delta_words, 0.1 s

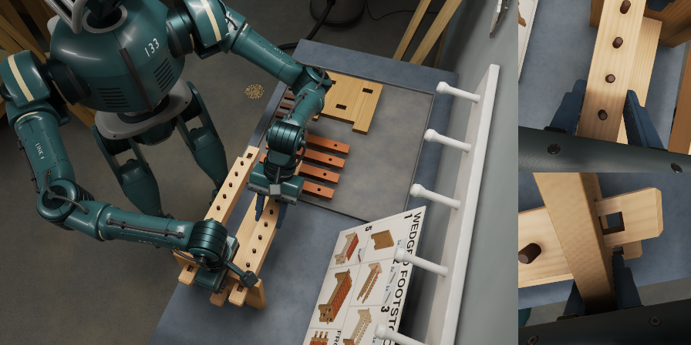R -139 903 275, 0 100 -1, -38 -1 -93, 18. L -36 868 397, -20 87 -45, -93 -2 38, 40. Base. Camera 1863, -6 86 51, 100 7 0

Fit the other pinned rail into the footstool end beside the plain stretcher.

R down 4 tipaway 1 close 18 L tipaway 0 open 15 B500500500
